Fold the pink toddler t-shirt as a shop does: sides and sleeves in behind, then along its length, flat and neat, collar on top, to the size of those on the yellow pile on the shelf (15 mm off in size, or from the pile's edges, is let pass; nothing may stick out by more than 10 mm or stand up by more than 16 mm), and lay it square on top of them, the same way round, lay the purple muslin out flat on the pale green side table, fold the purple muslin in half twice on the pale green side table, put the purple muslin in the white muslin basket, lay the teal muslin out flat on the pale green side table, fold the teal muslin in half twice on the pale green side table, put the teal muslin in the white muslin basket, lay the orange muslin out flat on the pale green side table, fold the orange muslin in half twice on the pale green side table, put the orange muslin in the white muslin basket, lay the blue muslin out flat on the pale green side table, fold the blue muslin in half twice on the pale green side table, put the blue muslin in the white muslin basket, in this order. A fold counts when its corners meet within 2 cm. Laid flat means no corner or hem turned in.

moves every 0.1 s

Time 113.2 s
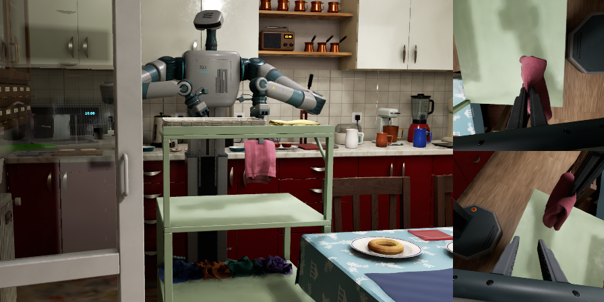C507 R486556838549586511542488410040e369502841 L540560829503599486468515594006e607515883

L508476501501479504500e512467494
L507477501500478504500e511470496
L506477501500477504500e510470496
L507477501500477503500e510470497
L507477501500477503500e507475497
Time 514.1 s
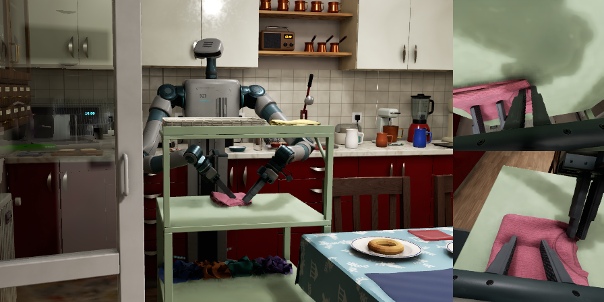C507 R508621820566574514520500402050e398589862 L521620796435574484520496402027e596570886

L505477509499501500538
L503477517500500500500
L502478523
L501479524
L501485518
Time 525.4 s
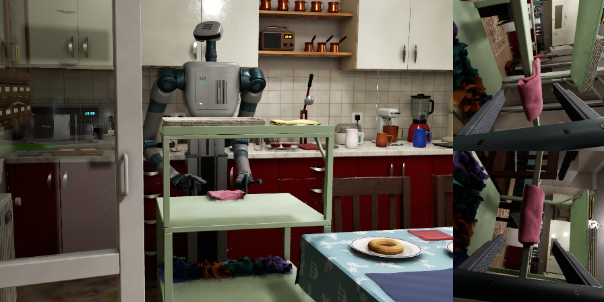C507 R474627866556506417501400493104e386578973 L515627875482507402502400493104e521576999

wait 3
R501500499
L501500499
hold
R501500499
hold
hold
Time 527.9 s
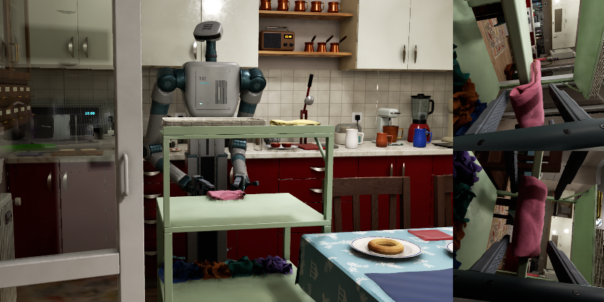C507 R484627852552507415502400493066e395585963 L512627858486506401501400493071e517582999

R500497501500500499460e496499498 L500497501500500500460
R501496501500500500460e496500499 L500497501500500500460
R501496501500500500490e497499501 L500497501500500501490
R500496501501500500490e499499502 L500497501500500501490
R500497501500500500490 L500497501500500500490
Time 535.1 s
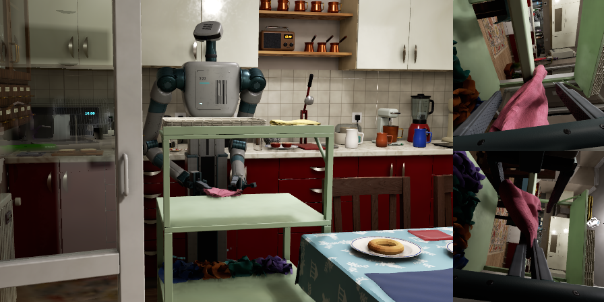C507 R481624868552507415501400493010e388579973 L508629857486506401501400494116e517582998

Le503504492
hold
hold
hold
L501496503
L501492507500499500500
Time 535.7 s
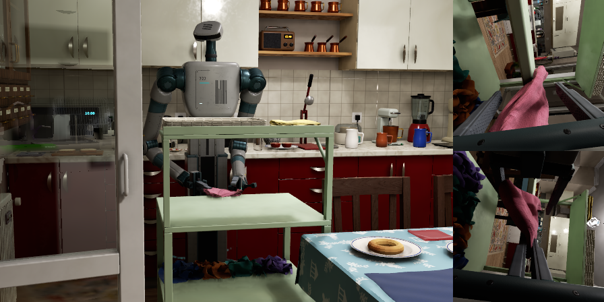C507 R481624868552507415501400493010e388579973 L508628855485507401501400493116e518583996

L501488510
L501486511
L502486511
L502486511
L502485511
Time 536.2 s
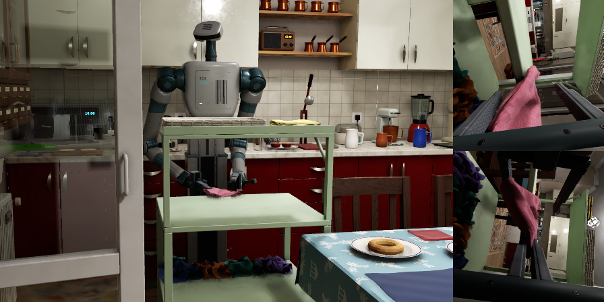C507 R481624868552506415501400493010e388579973 L509624860486507401501400493116e518580999

L502483511
L502482511
L502482511
L501482509
L501485507
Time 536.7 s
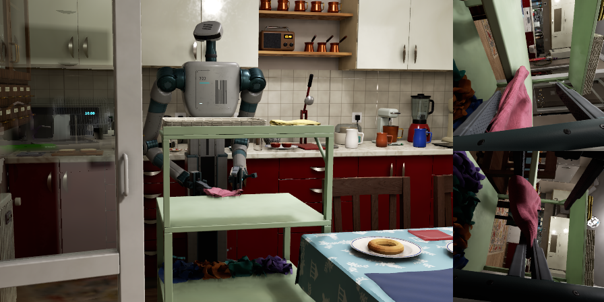C507 R481624868552506415501400493010e388579973 L509617864486507401501400493116e521577999

L501487506
L501488505
L501491504
hold
hold
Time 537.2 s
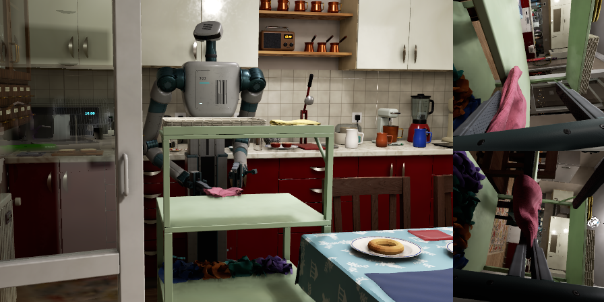C507 R481624868552506415501400493010e388579973 L510613866486507401501400493116e522576999

hold
hold
R501499499500499501500 L500495499
L500490498
R501499498 L499485498
R501499497 L500485497499500500500
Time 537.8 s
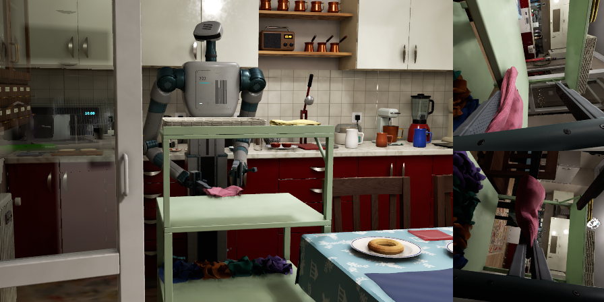C507 R481623868553507415502400493010e388579973 L510609866486507401501400493116e523576999

R502499493 L501489493
R503499488 L502494487
R504500484 L503497483
R504500482 L504499482
R505500482 L504499482
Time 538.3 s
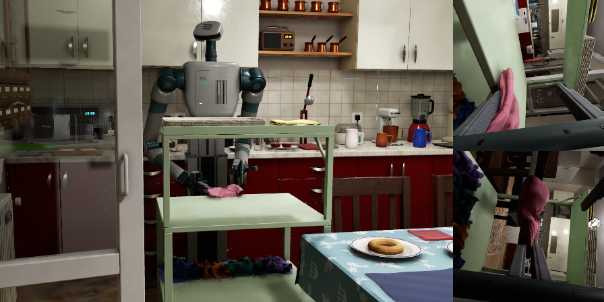C507 R482623863553507415502400493010e389581970 L510607860486506401501400494116e526578999

R505500482 L504500482
R504500481 L504499482
R504500482 L504499483
R503500487 L503499487
hold
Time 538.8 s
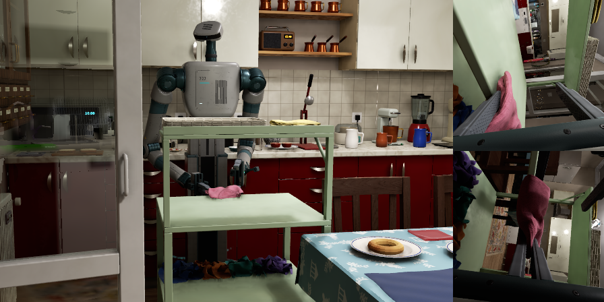C507 R483623856553507415502400493010e392583966 L512607854486506401501400494116e529582999

hold
hold
hold
L501501507
L500503513501500500500
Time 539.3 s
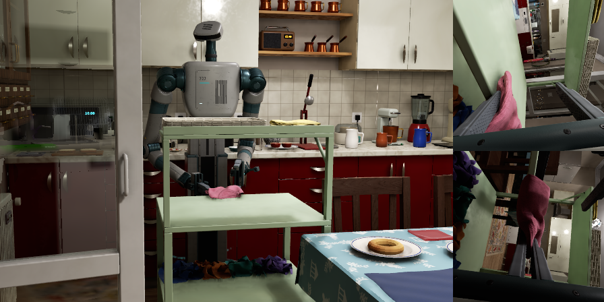C507 R483624856553507415502400493010e392583966 L512607854486506401501400494116e530582999

L500504519
L500504520
L500507515
L500512510500500501500
R500500499 L500515505e488498501
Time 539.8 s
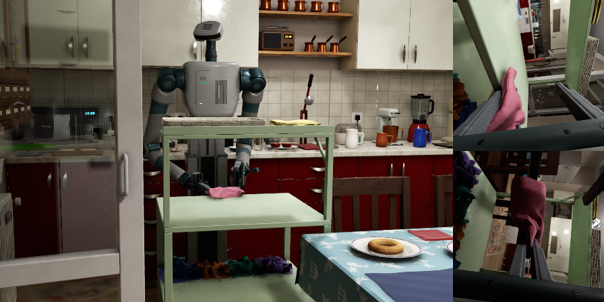C507 R483623856553507415502400493010e392583966 L512610861486507401502400493116e528579999

L501517504e488499499
L501517503e488500498
L500516503
L501511502
L500506501
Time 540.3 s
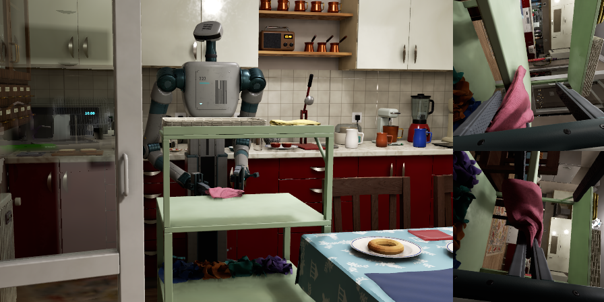C507 R483623856553507415502400493010e392583966 L512616862485507401502400493116e523579999

hold
hold
hold
L510500503501502500500
L520500506502504500500
L529500508503506500500
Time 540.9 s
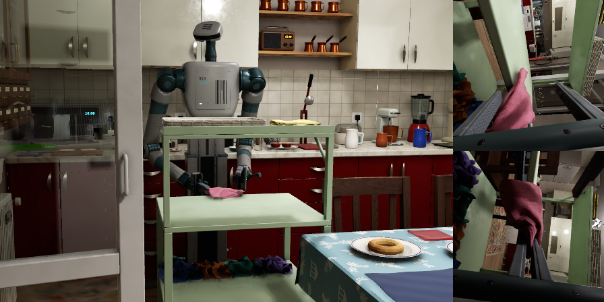C507 R483624856553507415502400493010e392583966 L515617863483508402502400492116e528579999

L530500508503506501500
L522500506
hold
hold
hold
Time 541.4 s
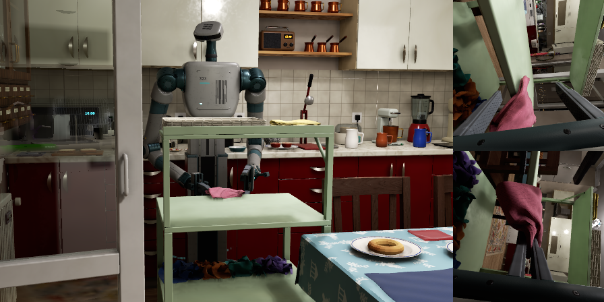C507 R483623856553507415502400493010e392583966 L522617865479510403502401489116e543579999

hold
hold
L503492498506503502460
L505485497512505504460
L508478497518507506460
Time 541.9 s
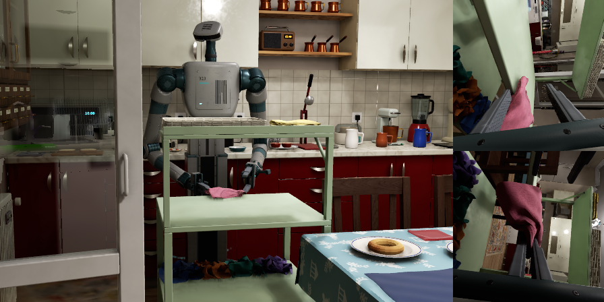C507 R483623856553507415502400493010e392583966 L523614864476516404504402482076e552578999

L508478498521508507460
L508478499522509507460
L507479499522509507473e612469439
L504483497522508507500e591470435
L499489493521506507500e569475435
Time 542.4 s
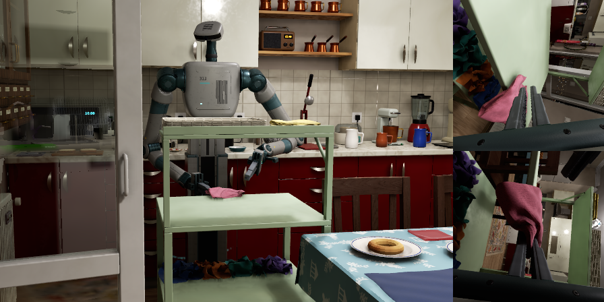C507 R484624856553507415502400493010e392583966 L526605863463540416511412454010e598569989

L495493490521505507500
L493495489520504507500
L493495489520504507500
L492495489520504508500
L492494488520505508500
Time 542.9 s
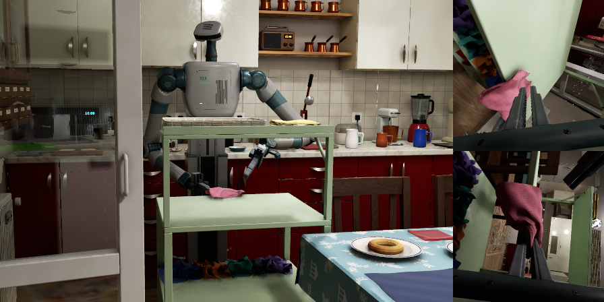C507 R484624856553507415502400493010e392583966 L523604858454557432516430431010e614563965

L492494488520505508500
L493494488520505508500
L492495488520504508500e514482447
L492497489520503507500
L492500489520502506500
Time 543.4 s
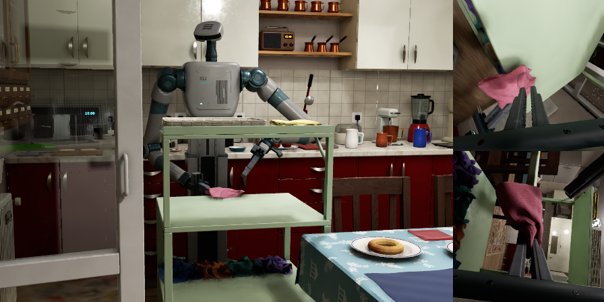C507 R484624856553507415502400493010e392583966 L521602853444568452518453413010e620556944

L492502489520501506500
L492504489520501506500
L492504489520501506500
L491505490520501505500
L491504490519501505500
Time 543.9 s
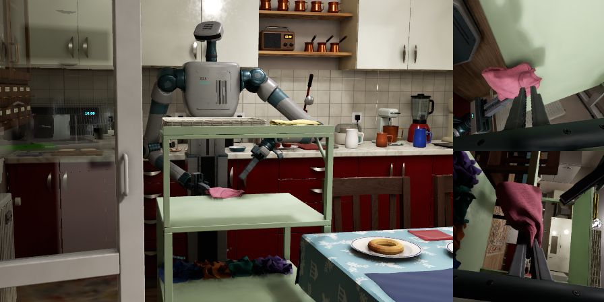C507 R484624856553507415502400493010e392583966 L518604848438574472520481404010e619554929

L491504490518501505500
L494502492514500504500
hold
hold
hold
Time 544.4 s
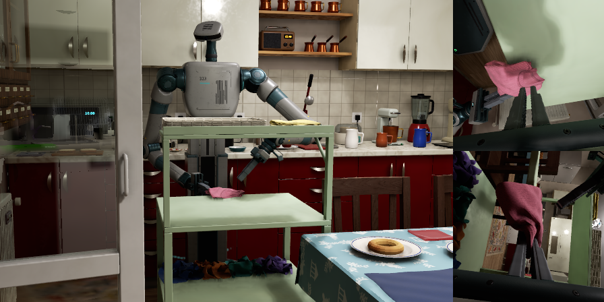C507 R484624856553507415502400493010e392583966 L516605846435574484520497402010e615555921

hold
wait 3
L498499501
hold
hold
hold
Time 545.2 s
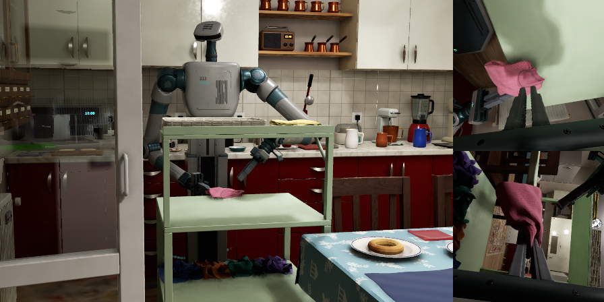C507 R484624856553507415502400493010e392583966 L516605846435574484520496402010e615555921

L494509503501498500500
L490518505502496500500
L485527507502494501500
L485530507502493501500
L488531506
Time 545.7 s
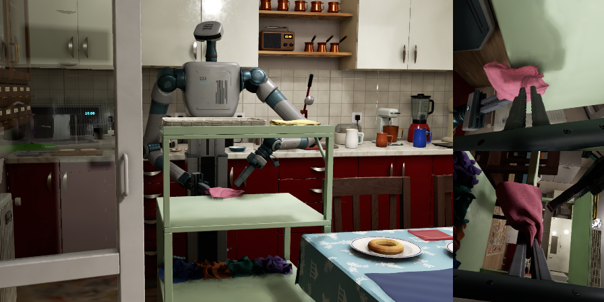C507 R484624856553507415502400493010e392583966 L511614848435574482526499404010e612559923

L493529504501497500500
L497520502
L499511501
hold
hold
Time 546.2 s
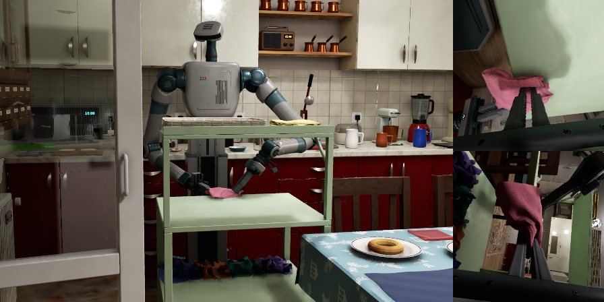C507 R484624856553507415502400493010e392583966 L510620848436574481528500404010e609563925

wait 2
L499500500
L499502500
L499503500500499500500
L500503500e500499499
L500503501
L500504500
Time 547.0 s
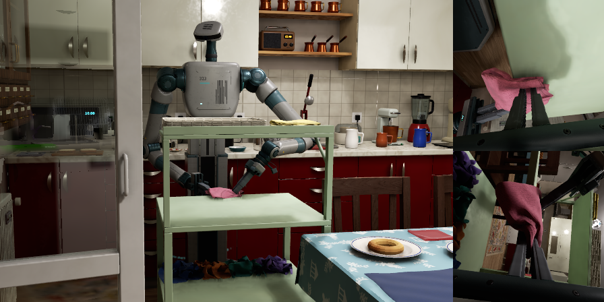C507 R484624856553507415502400493010e392583966 L510621848436574481529500404010e609563925

L499504501
L499499500
L500499501
hold
hold
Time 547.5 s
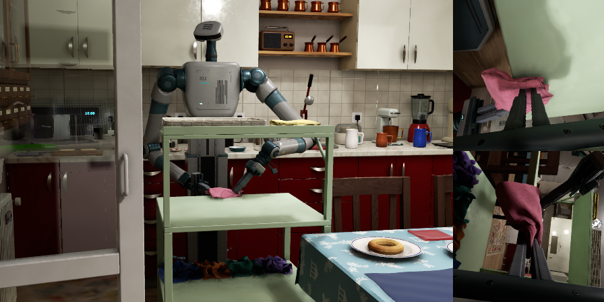C507 R484624856553507415502400493010e392583966 L510621848436574481529500404010e609563925

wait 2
L499500500
L499500496500502500500
L500500492500504499500
L500500489500505499500
L500501487500505499500
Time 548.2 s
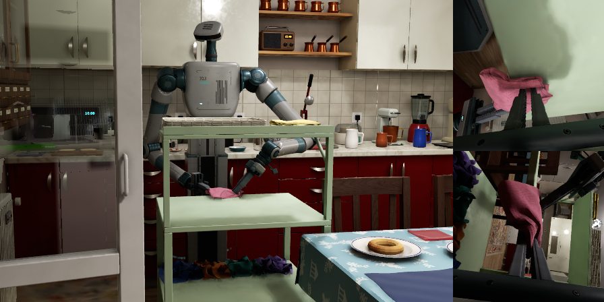C507 R484624856553507415502400493010e392583966 L510621846435574483526500403010e608562922

L500501487500506500500
L500500486500506500500
L500500487500506500500
L500500486500505499500
L500501487500505499500
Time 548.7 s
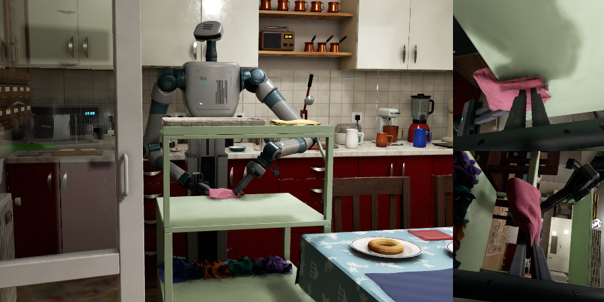C507 R484624856553507415502400493010e392583966 L510621841434574488518500402010e606561915

L500500486500506499500
L500501486500506500500
L500500487500505500500
L501500490
L500500495500502499500
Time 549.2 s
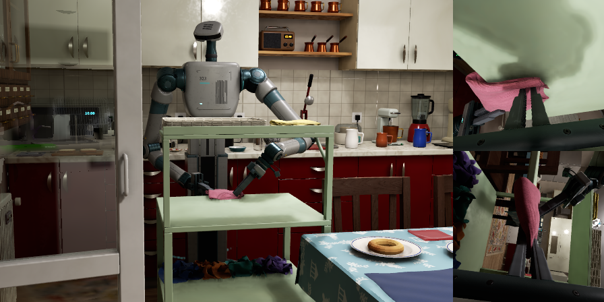C507 R484624856553507415502400493010e392583966 L511621836433574493511501401010e603560909

hold
hold
hold
L502490501499500500500
L504479502
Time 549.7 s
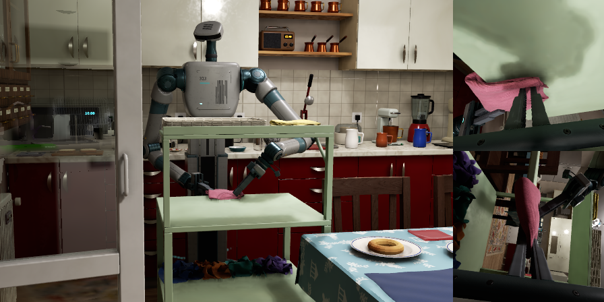C507 R484624856553507415502400493010e392583966 L511620835434575494509501400010e603560908

L506469503498499500500
L505467504
L504476504
L502486503
hold
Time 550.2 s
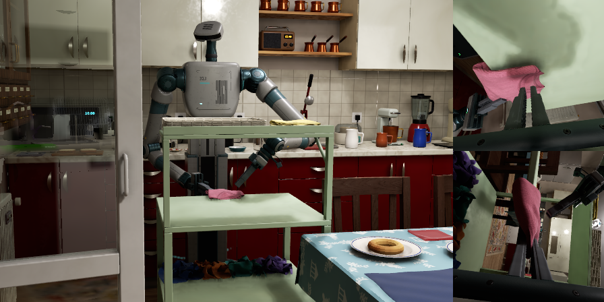C507 R484624856553507415502400493010e392583966 L513611836434575492510499401010e607556909

hold
R499499501
hold
L500498506497500499540
L502496515490499498540
L504494525484497496540e521498534
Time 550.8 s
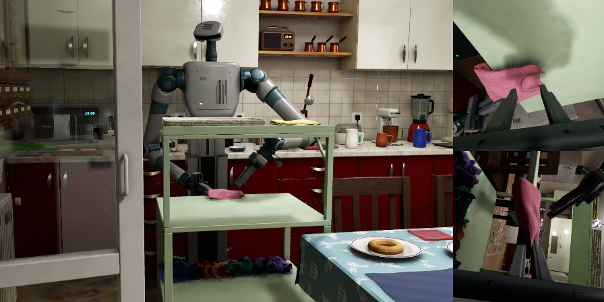C507 R483624856553507415502400493010e392583966 L513610838435575488511494401050e609556911

L505491531481496495540
L504490533479496495540
L503489532479497496520
L503490532479497496500
L504490532479497495500
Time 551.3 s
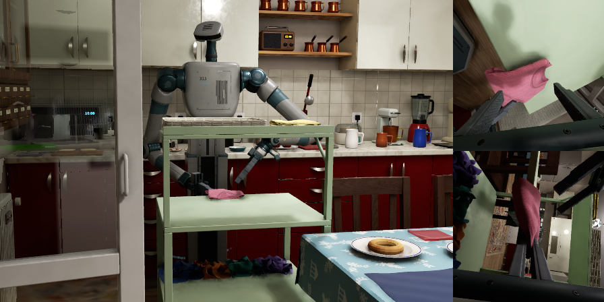C507 R483623856553507415502400493010e392583966 L515607851441572464514465407108e617557930

L504490532479496495500
L504490532479496495500
L504490532479496495500
L504490532479497495500
L503493528479496495500
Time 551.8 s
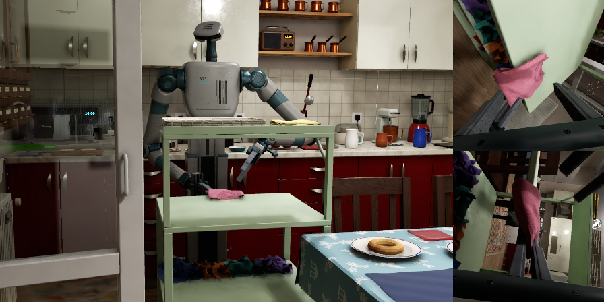C507 R483623856553507415502400493010e392583966 L517603864448562441515439422108e617560955

L502500522479496494500e481511564
L500507517479495493500e471515563
L499512514479494492500e463517563
L499514513480494492500e455518566
L499514513480494493500e447518568
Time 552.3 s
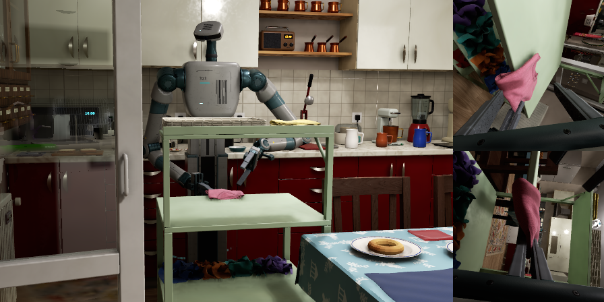C507 R484623856553507415502400493010e392583966 L518606870458547422513418444108e607565980

L499514512480494493500e438516570
L500515512480494492500e425515571
L499514512480494492500e410512571
L499515512480494492500e393510568
L499519511482493493500
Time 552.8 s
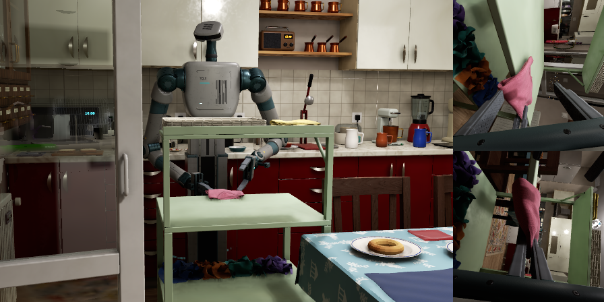C507 R483623856553507415502400493010e392583966 L517612874468526409507405470108e577571999

L497527509484492493500e370507539
L495533506486491494500e372506517
L494538503486490495500e378506496
L493536501487489496500
L495526500
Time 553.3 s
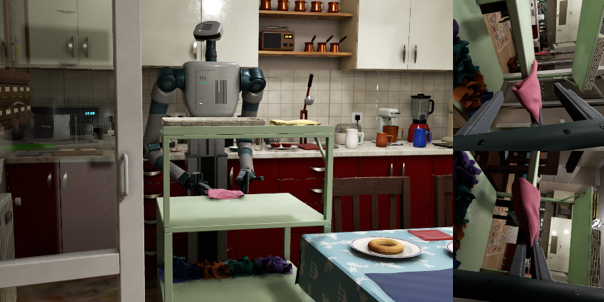C507 R483623856553507415502400493010e392583966 L516626876481509402502400491108e528574999

hold
hold
L500501500500499500500
R501500500
hold
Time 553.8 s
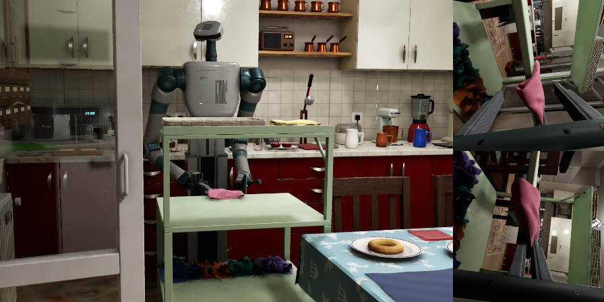C507 R483623856553507415502400493010e392583966 L515628876484507402502400493108e519575999

hold
L499500495
L498500487
L496500479
L495500475
